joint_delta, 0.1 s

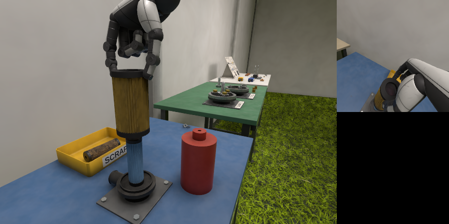R joints 12 3 97 8 54 -31, 653 -24 346, 1 22 -98, 100 -3 0, 50, tips 22 19 176, 21 115 178, 9 64 89, -14 60 80, -31 59 73. Torso joints 466. Camera 393 319 383, 41 -86 -31, -90 -43 0

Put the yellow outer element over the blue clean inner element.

R500501523517472496485t500519498i502482498m500500500r500500500l501500500
